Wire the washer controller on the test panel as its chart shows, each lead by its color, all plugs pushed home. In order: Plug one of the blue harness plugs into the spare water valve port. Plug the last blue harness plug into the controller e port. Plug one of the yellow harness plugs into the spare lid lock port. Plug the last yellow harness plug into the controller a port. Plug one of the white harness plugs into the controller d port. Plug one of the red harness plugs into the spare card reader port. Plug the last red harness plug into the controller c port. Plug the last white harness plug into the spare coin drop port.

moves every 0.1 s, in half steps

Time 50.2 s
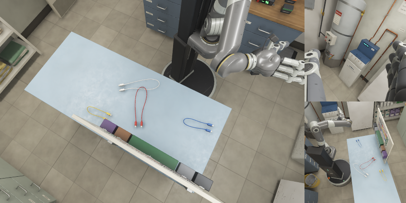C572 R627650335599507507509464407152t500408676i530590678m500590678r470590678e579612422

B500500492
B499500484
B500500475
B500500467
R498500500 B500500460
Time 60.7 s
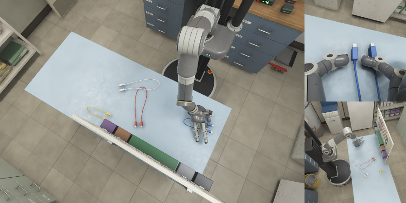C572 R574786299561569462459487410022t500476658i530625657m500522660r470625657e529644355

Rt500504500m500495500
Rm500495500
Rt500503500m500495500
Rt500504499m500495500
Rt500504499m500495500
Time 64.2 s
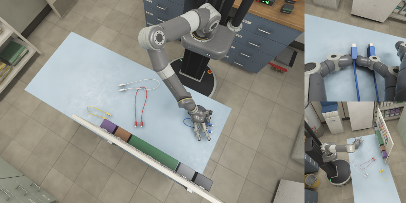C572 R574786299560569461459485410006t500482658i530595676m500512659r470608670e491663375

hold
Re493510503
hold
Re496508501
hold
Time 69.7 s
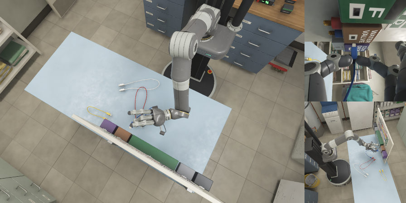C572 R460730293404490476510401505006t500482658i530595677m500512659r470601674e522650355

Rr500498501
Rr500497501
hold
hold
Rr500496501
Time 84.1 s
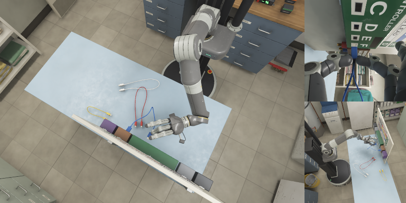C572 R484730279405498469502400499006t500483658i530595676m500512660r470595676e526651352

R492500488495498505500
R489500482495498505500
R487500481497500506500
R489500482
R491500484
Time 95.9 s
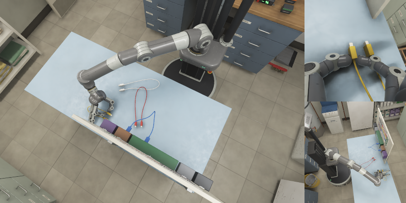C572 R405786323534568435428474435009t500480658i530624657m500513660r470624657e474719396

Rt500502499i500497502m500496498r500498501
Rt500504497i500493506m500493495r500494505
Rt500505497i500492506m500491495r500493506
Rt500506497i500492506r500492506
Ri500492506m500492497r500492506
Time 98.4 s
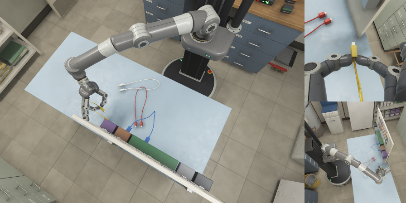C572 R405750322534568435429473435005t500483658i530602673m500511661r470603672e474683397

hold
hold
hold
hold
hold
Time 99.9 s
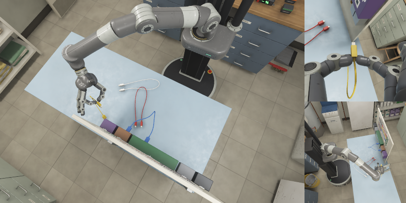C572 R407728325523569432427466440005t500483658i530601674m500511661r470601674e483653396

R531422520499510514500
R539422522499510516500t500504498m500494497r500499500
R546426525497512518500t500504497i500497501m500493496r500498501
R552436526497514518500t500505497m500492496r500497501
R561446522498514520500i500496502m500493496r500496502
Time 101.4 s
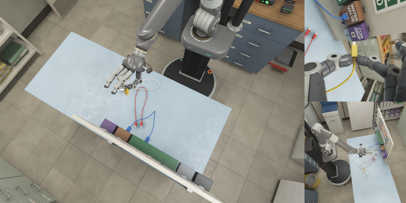C572 R456698331456555429442422476005t500483658i530595676m500511661r470595676e553599421

R531502486500506510500t500505497m500492496
R529502485498506508500t500503498i500501500m500495498
R533500486498506510500i500503499r500503499
R533500486498506510500t500504498i500503498m500494497
R532500484498506510500r500503499
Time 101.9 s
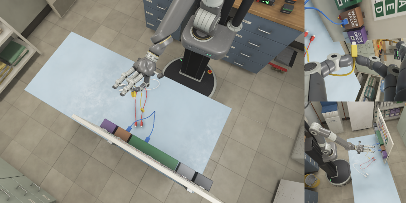C572 R465699327447549431448417480005t500483658i530597676m500511661r470597675e557599424

R530502483498506510500t500503498i500502499m500495497r500502499
R532502484498508510500
R532500484498508510500
R532502484498506510500t500504497m500494496
R532502484498506510500t500504498i500498501m500495497r500498501
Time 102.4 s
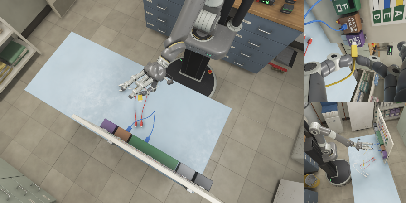C572 R474699323438543434455412485005t500482658i530599674m500511661r470599674e559599423

R539504479498508510500i500499500r500499500
R546504470497512514500i500501500r500501500
R551502467497512516500i500501499
R556504462497512516500m500494497r500501500
R564504453494514519500t500505497i500498501m500493496r500498501
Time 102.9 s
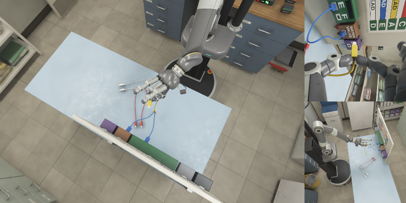C572 R487700315428533439466407491005t500482658i530598674m500511660r470600674e558600415

R570506442494518523500i500498501m500492496
R574510433495518524500t500506496i500497502m500491495r500497501
R573510424495518524500t500507496m500490494r500497501
R570508422495518524500i500498501m500489494
R564510421495518524500e523566378
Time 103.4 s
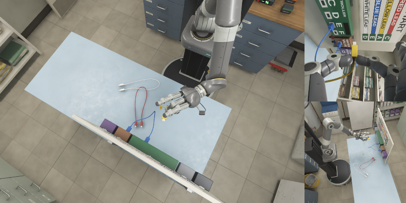C572 R506701296414514452485401498005t500483658i530596676m500511660r470595676e560609385

R558510421495516524500r500499500e527570389
R551510426494514521500
R541508433495512517500
R534506437497510516500
R527504446497508514500
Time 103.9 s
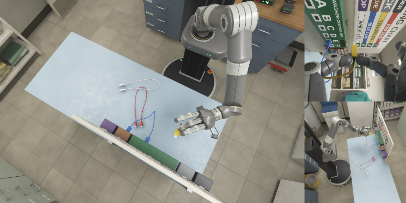C572 R519703277407496464503400503005t500482658i530595676m500511660r470594676e568627360

R523504454498506512500
R517504463498504510500t500506496m500491495
R514504470497502507500t500504497i500499500m500494497
R508502481497502506500t500504498i500501499m500495498r500502499
R504500489i500503498r500504499
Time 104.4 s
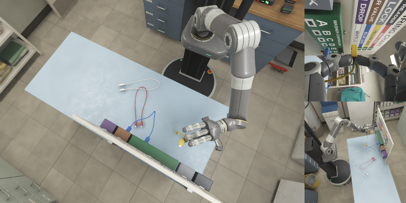C572 R524704267406487469512401504005t500482658i530594676m500511661r470595676e574638352

Ri500505498r500504498
Rr500503499
R500500500
hold
hold
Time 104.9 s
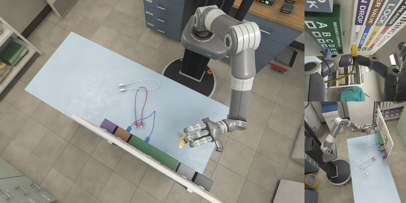C572 R524704267406487468512401504005t500483658i530599674m500511661r470599674e574638351

hold
hold
Ri500501499m500495497r500501499
hold
hold
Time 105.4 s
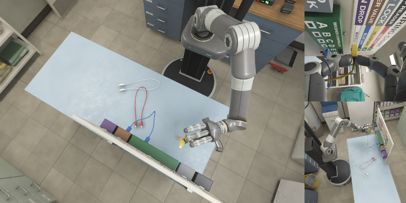C572 R524704267406487468512401504005t500483658i530600674m500511661r470599674e574638351

hold
hold
hold
hold
hold
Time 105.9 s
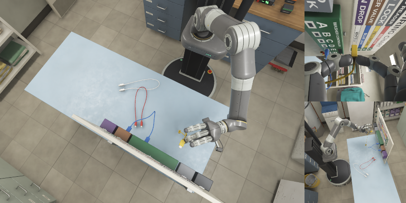C572 R524704267406487468512401504005t500483658i530600673m500511661r470600673e574638351

hold
hold
hold
hold
hold
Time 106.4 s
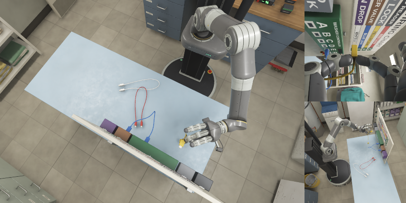C572 R524704267406487468512401504005t500483658i530600673m500511661r470600673e574638351

hold
hold
hold
hold
hold
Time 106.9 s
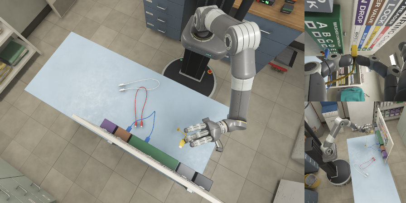C572 R524704267406487468512401504005t500483658i530600673m500511661r470600673e574638351

hold
hold
hold
hold
hold
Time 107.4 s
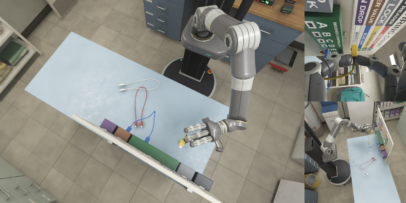C572 R524704267406487468512401504005t500483658i530600673m500511661r470600673e574638351

hold
hold
hold
hold
hold
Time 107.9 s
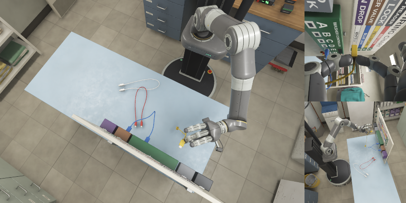C572 R524704267406487468512401504005t500483658i530600673m500511661r470600673e574638351

hold
hold
hold
hold
hold
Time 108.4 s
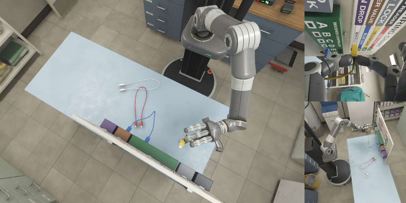C572 R524704267406487468512401504005t500483658i530600673m500511661r470600673e574638351

hold
hold
hold
hold
hold
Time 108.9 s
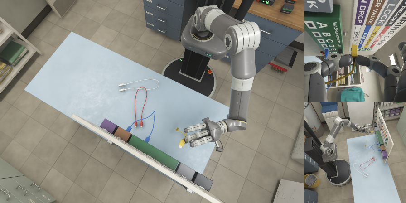C572 R524704267406487468512401504005t500483658i530600673m500511661r470600673e574638351

hold
hold
hold
hold
hold
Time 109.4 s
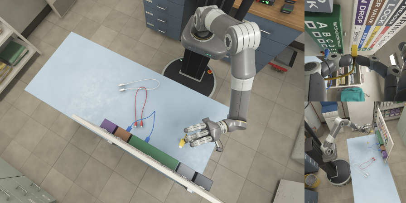C572 R524704267406487468512401504005t500483658i530600673m500511661r470600673e574638351

hold
hold
hold
hold
hold
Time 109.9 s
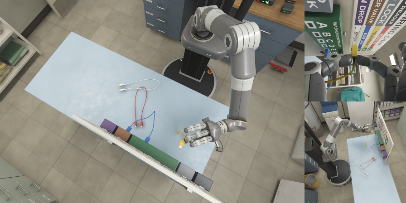C572 R524704267406487468512401504005t500483658i530600673m500511661r470600673e574638351

hold
hold
hold
hold
hold
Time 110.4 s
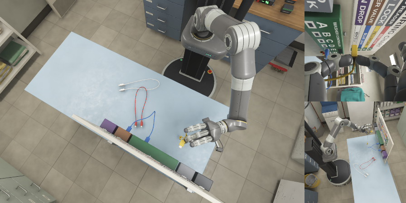C572 R524704267406487468512401504005t500483658i530600673m500511661r470600673e574638351

hold
hold
hold
hold
hold
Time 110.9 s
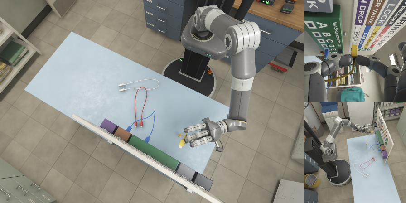C572 R524704267406487468512401504005t500483658i530600673m500511661r470600673e574638351

hold
hold
hold
hold
hold
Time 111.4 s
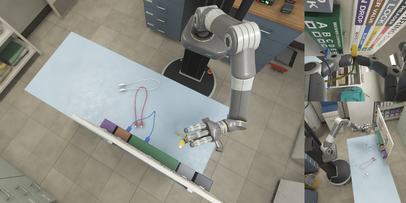C572 R524704267406487468512401504005t500483658i530600673m500511661r470600673e574638351

hold
hold
hold
hold
hold
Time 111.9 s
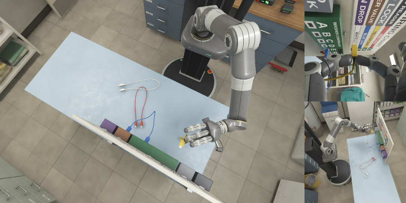C572 R524704267406487468512401504005t500483658i530600673m500511661r470600673e574638351

hold
hold
hold
hold
hold
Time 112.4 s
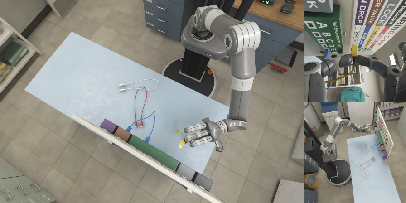C572 R524704267406487468512401504005t500483658i530600673m500511661r470600673e574638351

hold
hold
hold
hold
hold
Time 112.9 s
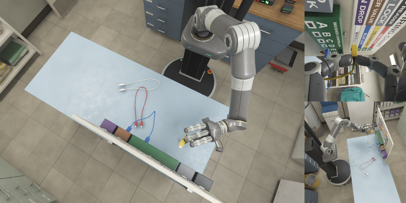C572 R524704267406487468512401504005t500483658i530600673m500511661r470600673e574638351

hold
hold
hold
hold
hold
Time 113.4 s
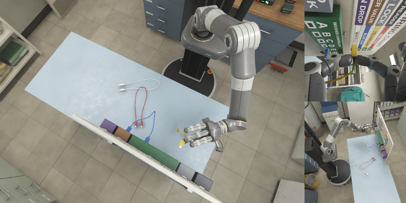C572 R524704267406487468512401504005t500483658i530600673m500511661r470600673e574638351

hold
hold
hold
hold
hold
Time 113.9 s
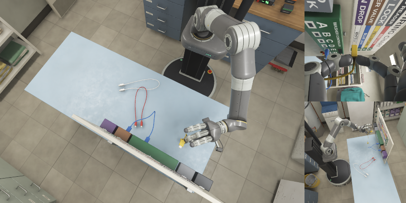C572 R524704267406487468512401504005t500483658i530600673m500511661r470600673e574638351

hold
hold
hold
hold
hold
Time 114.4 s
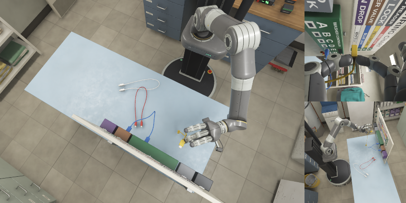C572 R524704267406487468512401504005t500483658i530600673m500511661r470600673e574638351

hold
hold
hold
hold
hold
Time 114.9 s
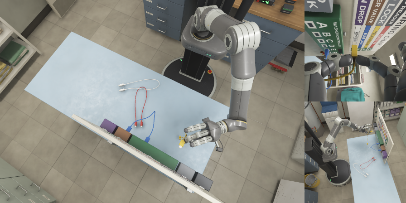C572 R524704267406487468512401504005t500483658i530600673m500511661r470600673e574638351

hold
hold
hold
hold
hold
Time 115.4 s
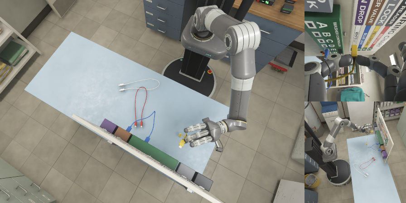C572 R524704267406487468512401504005t500483658i530600673m500511661r470600673e574638351

hold
hold
hold
hold
hold
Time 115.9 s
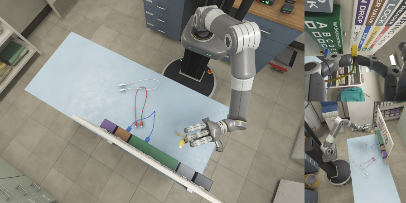C572 R524704267406487468512401504005t500483658i530600673m500511661r470600673e574638351

hold
hold
hold
hold
hold
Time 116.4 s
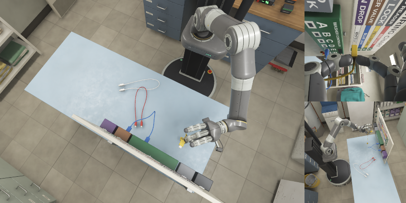C572 R524704267406487468512401504005t500483658i530600673m500511661r470600673e574638351

hold
hold
hold
hold
hold
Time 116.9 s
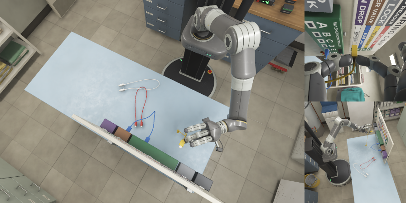C572 R524704267406487468512401504005t500483658i530600673m500511661r470600673e574638351

hold
hold
hold
hold
hold
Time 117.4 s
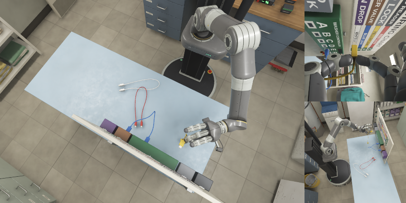C572 R524704267406487468512401504005t500483658i530600673m500511661r470600673e574638351

hold
hold
hold
hold
hold
